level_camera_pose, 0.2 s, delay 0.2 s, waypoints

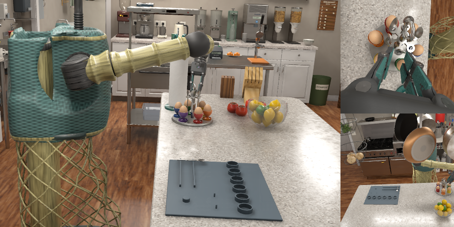R 157 506 2234, -12 91 -40, -98 -4 20, 28. Base. Camera 665, 1 28 96, 100 -4 0
R539627809488591460402496520028 B500500500

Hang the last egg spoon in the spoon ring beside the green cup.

R539626809488591460402496520028
